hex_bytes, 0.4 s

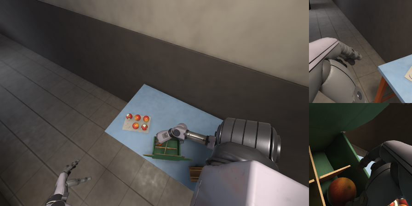R 40 901 205, -28 96 8, -89 -22 -41, 39, tips 15 9 125, 24 83 126, 5 43 72, -11 40 64, -27 37 58. L -378 682 5, 37 81 46, 79 -1 -61, 96, tips 15 12 123, 26 -105 124, 5 -106 125, -16 -106 122, -40 -102 103. Base. Head -60 58. Camera 980, 0 85 53, 100 0 0

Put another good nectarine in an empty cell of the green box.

5609EF6DC8AE8668BC8777FB7CD80080684080080080080080380080C7FD7FE80C800800800800800800000800800800800800800800800800800800800800800800800800800800800
